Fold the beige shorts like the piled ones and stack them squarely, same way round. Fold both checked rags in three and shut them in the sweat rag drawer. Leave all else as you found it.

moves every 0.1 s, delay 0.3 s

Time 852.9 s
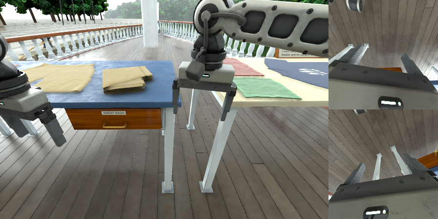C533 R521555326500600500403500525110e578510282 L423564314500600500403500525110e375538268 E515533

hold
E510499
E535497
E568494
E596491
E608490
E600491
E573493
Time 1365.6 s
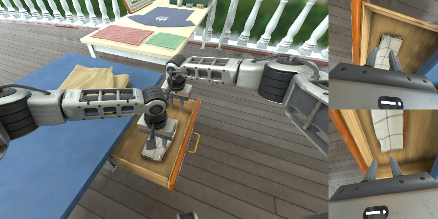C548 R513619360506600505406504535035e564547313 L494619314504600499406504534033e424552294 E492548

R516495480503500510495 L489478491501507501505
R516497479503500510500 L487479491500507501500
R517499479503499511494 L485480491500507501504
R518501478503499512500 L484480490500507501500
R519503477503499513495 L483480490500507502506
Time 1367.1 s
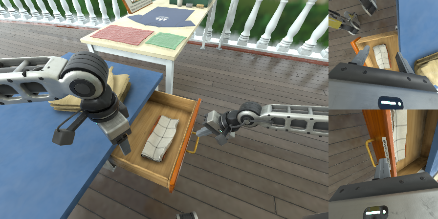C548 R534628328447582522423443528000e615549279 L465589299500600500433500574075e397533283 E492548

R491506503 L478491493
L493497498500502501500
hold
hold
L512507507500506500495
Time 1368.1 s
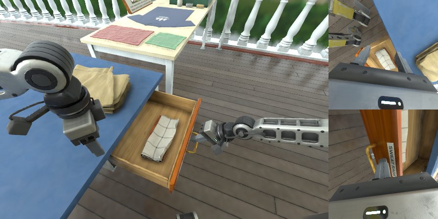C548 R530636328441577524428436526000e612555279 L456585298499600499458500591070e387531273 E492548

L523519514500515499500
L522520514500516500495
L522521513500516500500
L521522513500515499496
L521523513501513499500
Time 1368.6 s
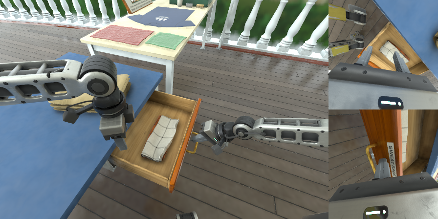C548 R530636328441577524428436526000e612555279 L470595306500600499487501599055e400535285 E492548

L521524513501511500497
L521525512500510500500
L521526512500510500496
L519528512501510500500
L517529511501510499496
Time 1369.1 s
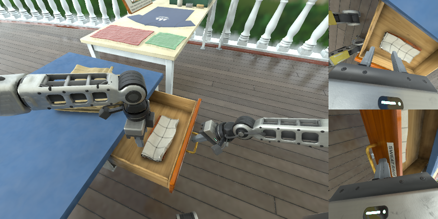C548 R530636328441577524428436526000e612555279 L481608313499600499512501599048e412542292 E492548

L514530508500510499500e518513502
L510531505500509500500e517513501
L507532503501505500500e514515499
L504534502e511517497
L502534501
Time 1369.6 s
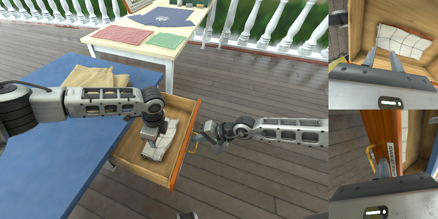C548 R530636328441577524428436526000e612555279 L491624319500600499531501595040e425550294 E492548

L502531500
L503527499500500500500
L504523499
L504518499
L504514498
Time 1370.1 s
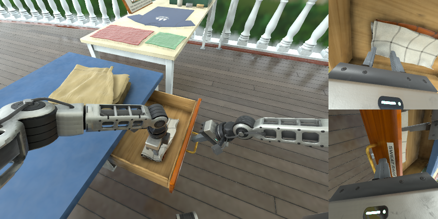C548 R530636328441577524428436526000e612555279 L493642320500600500534500594040e431559293 E492548

L505510497
L505507498
L505505498
L505504497
L504504498
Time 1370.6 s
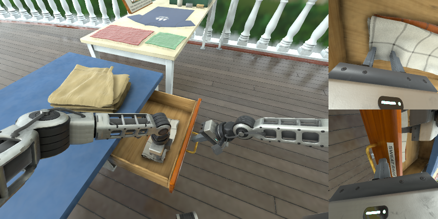C548 R530636328441577524428436526000e612555279 L495650319500600500534500594040e436565291 E492548

hold
hold
L500502499
L501499498
L502493498
L502486499
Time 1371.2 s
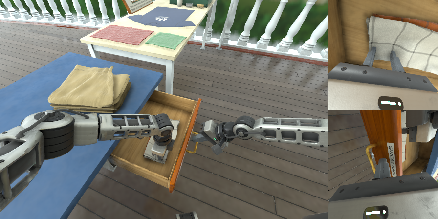C548 R530636328441577524428436526000e612555279 L497651318499600500534501594040e438565291 E492548

L501480500
L499475500e491484506
L496472499e490482507
L493468499
L490463499
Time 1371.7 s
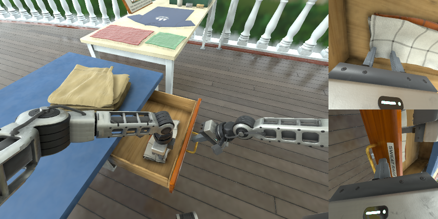C548 R530636328441577524428436526000e612555279 L498645318500600500534500594040e436563292 E492548

L487458498
L487458497
L491474498
hold
L500500500
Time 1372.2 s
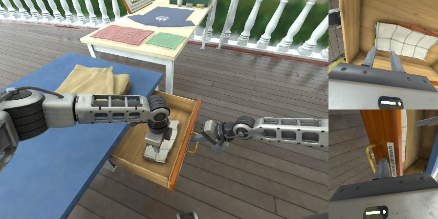C548 R530636328441577524428436526000e612555279 L493626317500600500534500594040e427552295 E492548

hold
L500498499500500500505
R498500501 L495489496500497500500
R497500502 L489478493500494500505
R496500502 L485474491500493500500e481484497
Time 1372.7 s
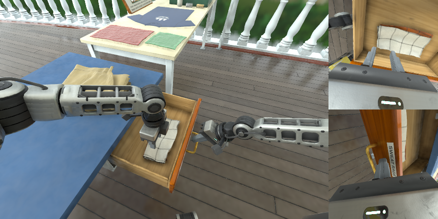C548 R530636328441577524428436526000e612555279 L491619316500600500534500594040e424549295 E492548

R496500502 L484475490500493500505e481485496
R495500502 L484476490500493500500e481486495
R494500503 L483477490499493500504
R491500504 L483478490499493500500
R488500505501499501500 L481480490500493500504
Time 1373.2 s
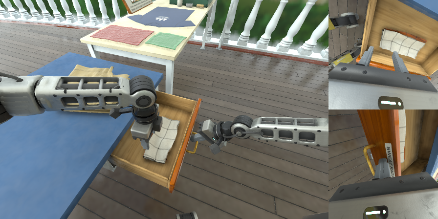C548 R528636328441577524428436526000e611556280 L485609312500600500524500597054e416543293 E492548

R487500505 L478481488500493500500
R486500506 L475481487500493500505
R485500506 L472481486499493500500
R484500507 L470481486499493500504
R482500507 L469482485499494500500
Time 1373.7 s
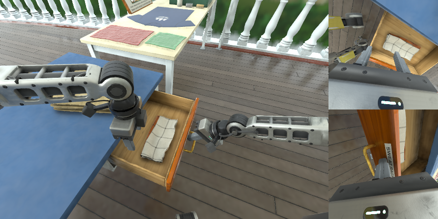C548 R525636330441577524427436525000e609557282 L475597307500600500511500599062e405537289 E492548

R481500508 L469484485500494500505
R481500508 L471485487500493501500
R481500508e487504512 L475488489499493501504
R480500508 L482492493499493500500e487493483
R479500509 L488495496500494500500
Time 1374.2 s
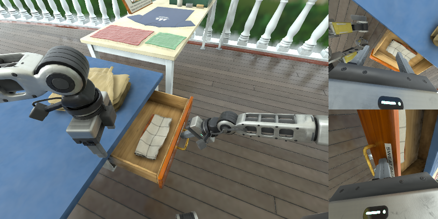C548 R517636333441577524427436525000e605560286 L458586298501600500498500600076e389532276 E492548

R478499509 L495498497500496500500
R478499509
R478499509 L500500501
R478499509
R478499510
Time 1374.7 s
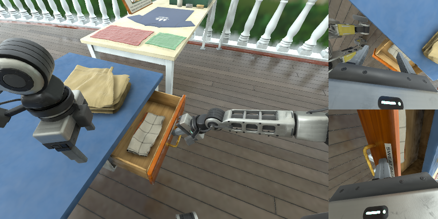C548 R508636337441577524427436525000e597563292 L449582294500600500487500599080e382529268 E492548

R478499510
R479499509
R479499509
R479499509
R479499509
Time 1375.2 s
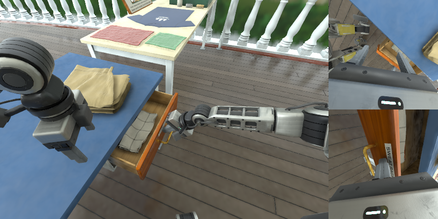C548 R498636341441577524427436525000e589566296 L450582294500600500486500599080e382529268 E492548

R480499509
R481499509
R483499508
R484499508
R484499508
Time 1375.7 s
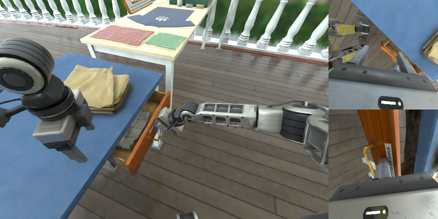C548 R488636345441577524427436525000e580568300 L450582294500600500486500599080e382529268 E492548

R485499507
R486499507
R487499506
R488499506
R489499506
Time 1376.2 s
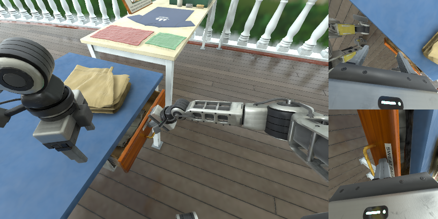C548 R481636347441577524427436525000e572568302 L450582294500600500486500599080e382529268 E492548

R489499506
R489499506
R489499506
R491499505
R494499504
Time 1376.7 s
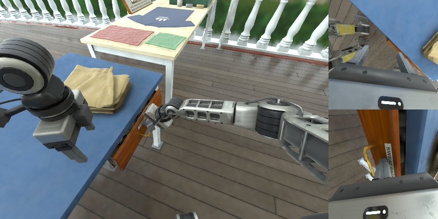C548 R475636349441577524427436525000e567569303 L450582294500600500486500599080e382529268 E492548

hold
hold
R496499503
R494499504
R493499504
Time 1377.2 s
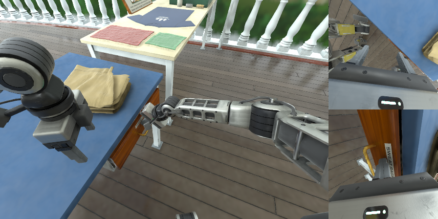C548 R473636351441577524427436525000e564569304 L450582294500600500486500599080e382529268 E492548

R493499504
R494499504
R495499504
R495499504
R494499504
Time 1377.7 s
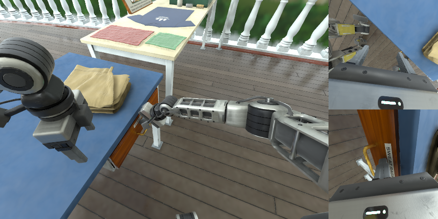C548 R470636351440577524427436525000e562569304 L450582294500600500486500599080e382529268 E492548

R493499504
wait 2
R501497501
R509495498501500501500
R517493494
R521493491
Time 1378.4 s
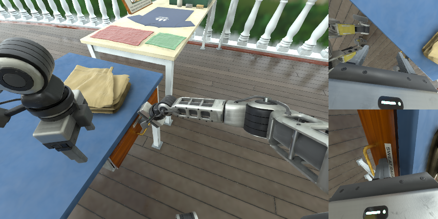C548 R470636352441577523427437526000e560569304 L449582294500600500486500599080e382529268 E492548

R521492491499500499500
R521491491499500499516
R523489491499500498500
R524488491499500497532
R524486492498500496500
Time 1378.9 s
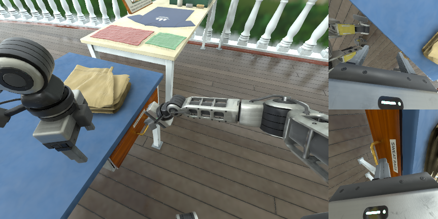C548 R479632348441577524427437525000e571567303 L450582294500600500486500599080e382529268 E492548

R525485492498500496540
R527483491498500496526
R528481491498500496524
R529480491498500496500
R529479491499500496516
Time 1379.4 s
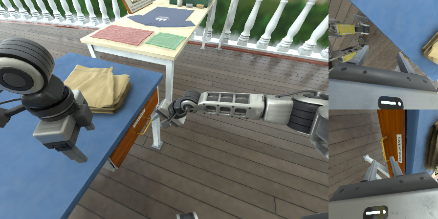C548 R492625344446581522424441527040e584561301 L450582294500600500486500599080e382529268 E492548

R530477491499500496500
R529477492498500497500
R518486495
R506496498
hold
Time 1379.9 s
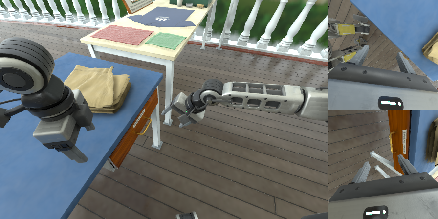C548 R508613339452585520420448529080e598552296 L450582294500600500486500599080e382529268 E492548

hold
hold
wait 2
R499501501
hold
R500500500
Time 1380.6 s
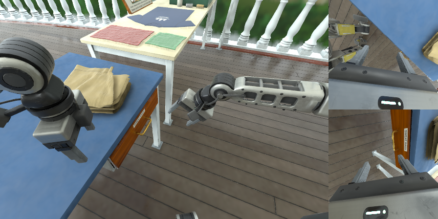C548 R513610337453586519419449529080e602550294 L450582294500600500486500599080e382529268 E492548

hold
hold
hold
hold
hold
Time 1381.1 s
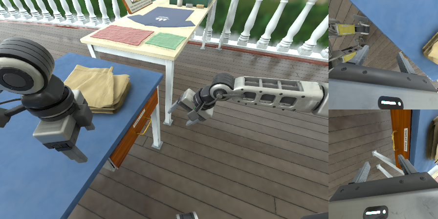C548 R513610337453586519419449529080e602550294 L450582294500600500486500599080e382529268 E492548

hold
hold
hold
hold
hold
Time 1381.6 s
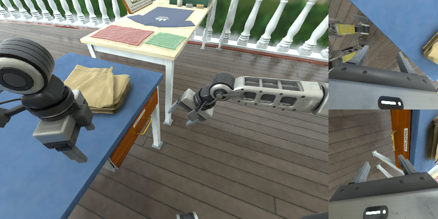C548 R513610337453586519419449529080e602550294 L450582294500600500486500599080e382529268 E492548

done
